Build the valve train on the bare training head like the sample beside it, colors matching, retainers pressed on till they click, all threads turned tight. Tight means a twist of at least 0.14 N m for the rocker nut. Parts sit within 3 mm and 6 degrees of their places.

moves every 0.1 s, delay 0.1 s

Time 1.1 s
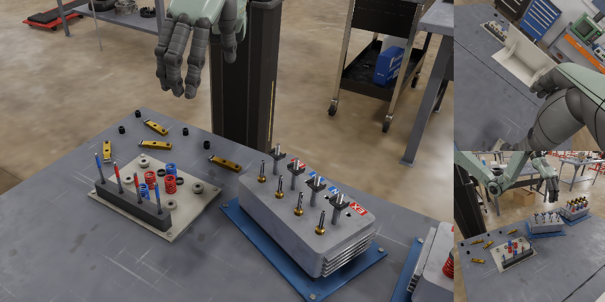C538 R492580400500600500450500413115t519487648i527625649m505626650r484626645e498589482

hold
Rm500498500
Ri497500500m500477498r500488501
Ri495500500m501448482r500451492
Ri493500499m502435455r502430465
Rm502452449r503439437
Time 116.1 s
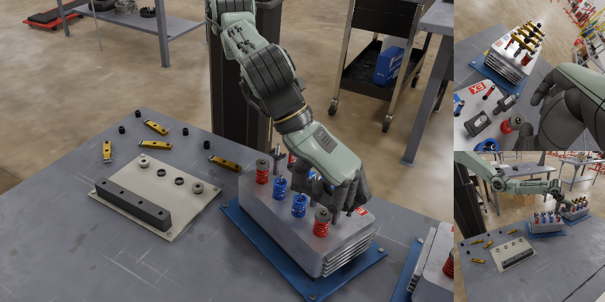C538 R543634378499600496582498443020t522529629i523584630m508553589r486548580e502582478

hold
Rt500500501i500501502m500500501
Rt501494510i500510512m499501514
Rt501479518i501525519m498511537
Rt499466518i505535516m499545555
Rt500466509i506526507m501563546
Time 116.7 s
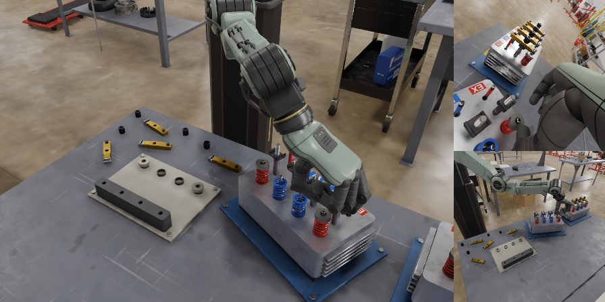C538 R543634378499600496582499443033t523522639i522595643m507553605r486548580e502582478

Rt497478501i507512500m502555522
Ri504505499m502535504
Ri503504499m501516499
hold
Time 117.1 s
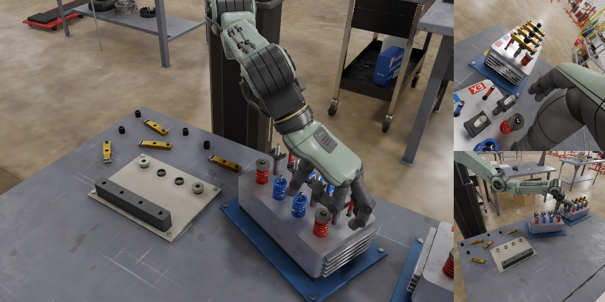C538 R543634378499600496582499443111t521488648i529620651m508618650r486548580e502582478

R497498502500501500500t499504501i501498500m500493500
R492496507500502500500t499508501i500493500m500488500
R485496513500505500500t499511501i500490500m500488500
R477496519500507500500t500511500i500490500m500491500
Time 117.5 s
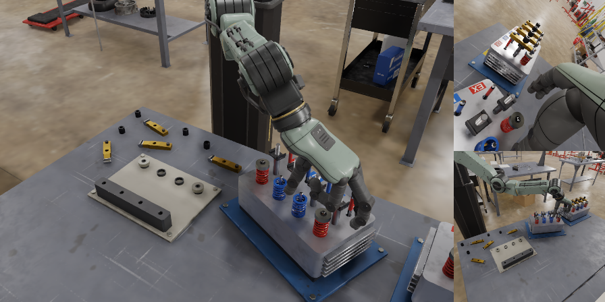C538 R542633379499600496581498442108t520491649i531620650m508618650r486548580e501584479

R471498525501509500500t500510500i500490500m500491500
R467501530501511500500t500510500i500489500m500490500
R464502532501511500500t500510500i500489500m500489500
R463503532502511500500t500510500i500489500m500489500
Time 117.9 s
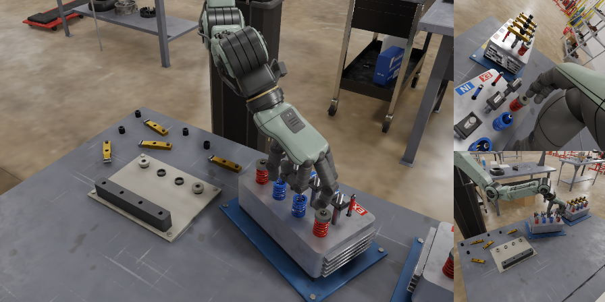C538 R530632390499600496573498431082t519505649i531607650m508606650r486548580e496599491

R463504532502512500500t500510500i500489500m500489500
R464504532502512500500t500509500i500489500m500489500
R464505532501511500500t500509500i500489500m500489500
R464507531501511500500t500509500i500495500m500495500
